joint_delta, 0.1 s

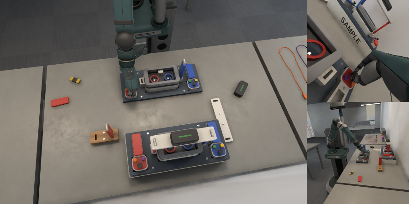R joints -80 20 122 -1 -15, 143 510 59, 16 2 -99, -3 100 1, 6, tips 16 33 125, 15 62 126, 7 44 67. Torso joints 487. Base. Camera 139 894 826, -10 -38 -92, -98 20 3

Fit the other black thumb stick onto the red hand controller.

R500505500495500494t500504499i500496499m500500500 B500500500
